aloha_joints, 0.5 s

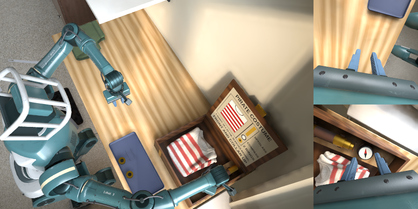R joints 107 48 -114 46 -74 90 47, 562 -490 98, 0 0 -100, -78 -63 0, 46. L joints 114 21 -93 104 -68 90 -8, 381 28 163, 1 0 -100, -100 1 -1, 28. Torso joints 250. Base. Camera 221 -516 1284, 25 36 -90, 87 -48 5
[1.989, 0.373, -1.628, 1.823, -1.179, 1.564, -0.139, 0.25, 1.865, 0.838, -1.988, 0.800, -1.293, 1.567, 0.813, 0.42, 0.250, 0.000, 0.000, 0.000]

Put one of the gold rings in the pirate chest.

[1.989, 0.374, -1.629, 1.823, -1.179, 1.563, -0.139, 0.25, 2.015, 0.988, -1.998, 1.164, -1.327, 1.625, 0.881, 0.42, 0.250, 0.000, 0.000, 0.000]
